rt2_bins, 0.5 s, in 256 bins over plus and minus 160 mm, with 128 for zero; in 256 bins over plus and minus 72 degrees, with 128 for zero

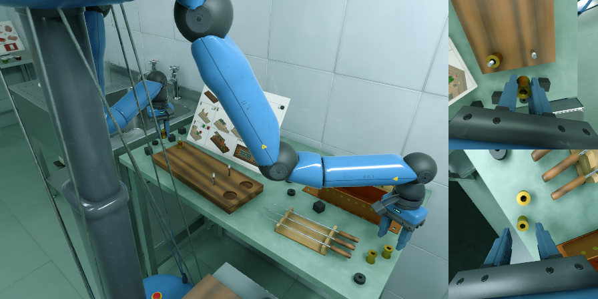R 361 -613 67, 0 0 -100, 30 95 0, 43. L 304 258 98, 1 1 -100, -90 43 -1, 23. Base. Camera -388 -679 704, 65 57 -51, 66 -75 0

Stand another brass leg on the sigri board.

0 128 128 128 128 128 128 139 107 102 141 128 128 114 209 128 128 128
